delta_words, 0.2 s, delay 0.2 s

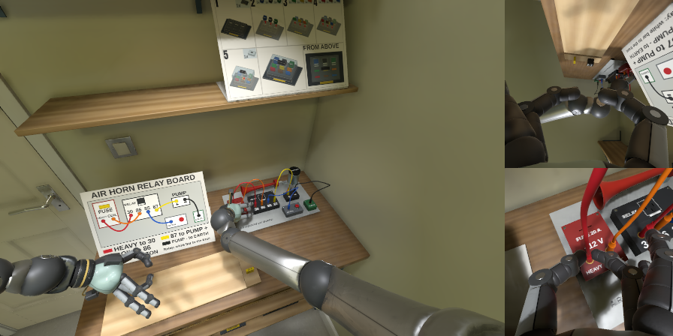R -80 725 584, 8 66 75, 100 -4 -7, 4, tips 0 -12 144, 23 78 145, 0 10 146, -23 78 145. L -286 604 262, 67 66 32, -43 0 90, 21, tips 0 21 129, 23 -103 129, 0 -18 130, -23 -102 129. Base. Camera 791, 0 64 77, 100 0 0

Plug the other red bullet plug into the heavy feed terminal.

R up 2 near 1 tipaway 0 close 4t500519491m500469482r500500500 L right 0 open 1t500500500i500501501m500500500r500499500 B500500500
